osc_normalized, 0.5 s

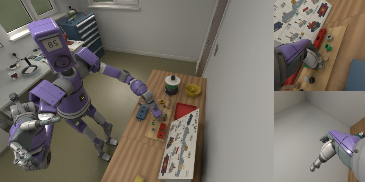R 410 -428 667, 97 20 16, 19 -98 8, 96, tips 15 -12 123, 21 106 124, 4 106 125, -13 107 122. L 604 127 19, 10 12 -99, -79 62 0, 14, tips 15 -26 124, 15 -67 126, 7 -44 74, -10 -40 66. Base. Camera 728 -493 1009, -28 63 -72, 94 34 -7

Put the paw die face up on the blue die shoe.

[0.000, 0.000, 0.000, 0.000, 0.000, 0.000, -1.00, 0.000, 0.000, 0.000, 0.000, 0.000, 0.000, 0.000, 0.000, 0.000, 0.000, 0.000, 0.000, 0.000, 0.000, 0.000, 0.000, 0.000, 0.000, 1.00, 0.004, -0.052, -0.014, 0.005, 0.057, -0.013, 0.000, 0.000, -0.013, 0.000, 0.000, -0.009, 0.000, 0.000, 0.000]
